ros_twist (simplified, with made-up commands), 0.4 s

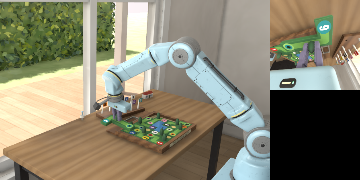R 645 104 876, 4 -16 -99, 100 -7 5, 16. Base. Camera -131 1047 1407, 56 -77 -31, -80 -60 5

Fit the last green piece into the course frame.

twist: {linear: {x: -0.050, y: -0.244, z: 0.051}, angular: {x: 0.14, y: 0.03, z: 0.06}}
gripper: {position: 0.000}
cmd_vel: {linear: {x: 0.000, y: 0.000}, angular: {z: 0.000}}
